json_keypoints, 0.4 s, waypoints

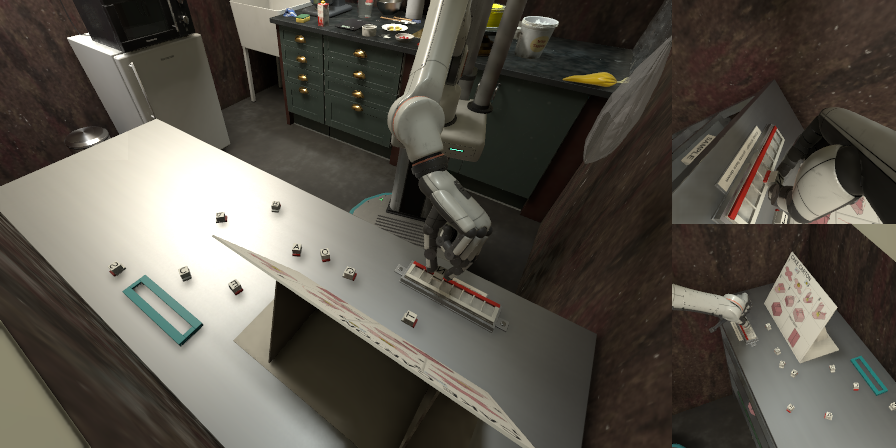R 727 112 72, 43 -6 -90, 24 97 5, 3, tips 22 50 176, 22 85 178, 9 63 89, -14 60 80, -31 59 73. Base. Camera 1152 39 585, -65 -24 -72, -34 94 1
{"arm": {"points": [676.1, 119.4, 180.6, 724.6, 101.3, 71.8, 730.1, 123.2, 72.9], "thumb": [21.7, 50.1, 176.2], "index": [22.2, 84.9, 177.7], "middle": [9.4, 63.2, 88.9], "ring": [-14.1, 60.1, 79.6], "little": [-31.0, 59.1, 72.6]}, "base": [0.0, 0.0, 0.000]}

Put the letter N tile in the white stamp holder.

{"arm": {"points": [675.4, 118.1, 162.6, 724.4, 101.4, 53.9, 729.4, 120.7, 55.0], "thumb": [23.4, 63.9, 172.2], "index": [24.2, 72.0, 173.7], "middle": [9.3, 63.2, 88.7], "ring": [-14.3, 60.5, 79.2], "little": [-30.4, 59.0, 72.6]}}
